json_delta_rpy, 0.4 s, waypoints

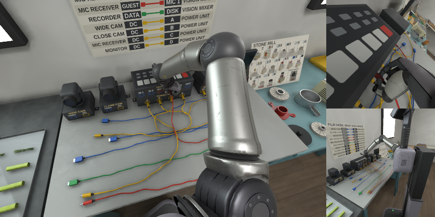R 521 -380 79, 26 12 -96, -32 -93 -20, 0, tips 13 31 89, 15 48 92, 6 38 52, -9 36 47. Base. Head -35 52. Camera 105 -46 631, 51 -35 -79, -57 -82 0

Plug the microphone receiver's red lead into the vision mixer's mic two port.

{"arm": {"position": {"x": -2.1, "y": -1.8, "z": 2.5}, "rotation": {"roll": 0.1, "pitch": 0.0, "yaw": -0.1}, "thumb": {"thumb_x": 0.7, "thumb_y": 6.3, "thumb_z": -3.1}, "index": {"index_x": 0.9, "index_y": -7.7, "index_z": -3.0}, "middle": {"middle_x": 0.0, "middle_y": 0.0, "middle_z": -0.1}, "ring": {"ring_x": 0.0, "ring_y": 0.0, "ring_z": -0.1}}, "base": {"forward": 0.2, "left": 0.0, "turn_left": 0.1}, "head": {"pan": 0.1, "tilt": 0.0}}
